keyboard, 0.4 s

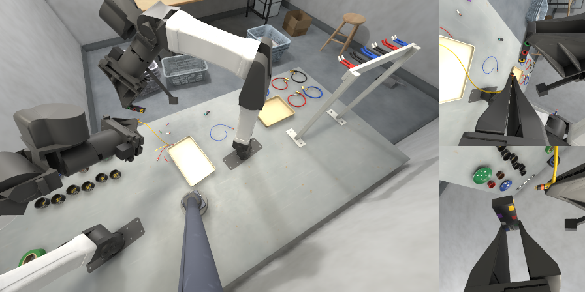R -278 333 320, -75 56 -34, 9 -42 -90, 20. L -247 339 259, 36 56 75, 39 -82 42, 3. Camera 626, 0 88 47, 100 0 0

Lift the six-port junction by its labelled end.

R> x10 L> w2 x3
